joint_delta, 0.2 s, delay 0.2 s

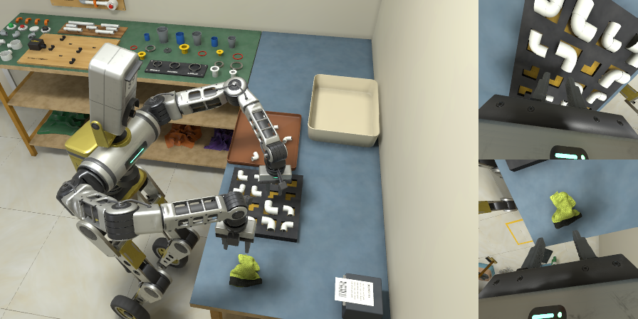R joints 118 17 -119 69 -58 82 -62, 533 -110 184, 0 0 -100, 97 26 0, 55. L joints 105 35 -115 80 -75 77 -23, 526 210 86, 1 0 -100, -89 -45 -1, 32. Torso joints 361. Base. Camera 855 -704 1292, -31 61 -73, 90 44 -2

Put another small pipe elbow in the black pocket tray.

R501500500500500500500500 L559709462689451509586500 B500500500
